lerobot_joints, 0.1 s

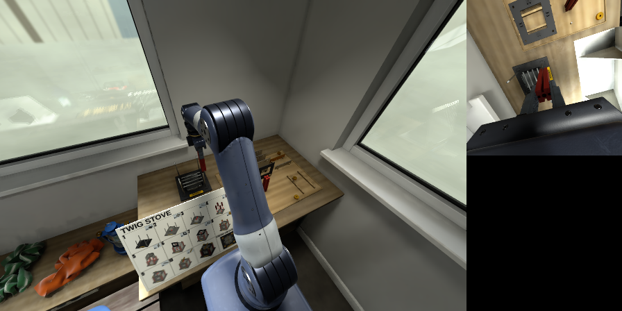R joints -3 41 65 0 75 -87, 589 23 290, -1 -1 -100, -100 1 1, 24. Torso joints 583. Base. Camera 17 118 813, 66 -31 -69, -43 -90 0
{"j1.pos": -2.6, "j2.pos": 40.7, "j3.pos": 64.9, "j4.pos": -0.2, "j5.pos": 74.9, "j6.pos": -86.7, "grip.pos": 22, "t1.pos": 582.7, "forward.pos": 0.0, "left.pos": 0.0, "turn_left.pos": 0.0}

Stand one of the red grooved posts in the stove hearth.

{"j1.pos": -3.2, "j2.pos": 42.5, "j3.pos": 63.0, "j4.pos": -0.1, "j5.pos": 74.8, "j6.pos": -86.0, "grip.pos": 0, "t1.pos": 582.8, "forward.pos": 0.0, "left.pos": 0.0, "turn_left.pos": 0.0}
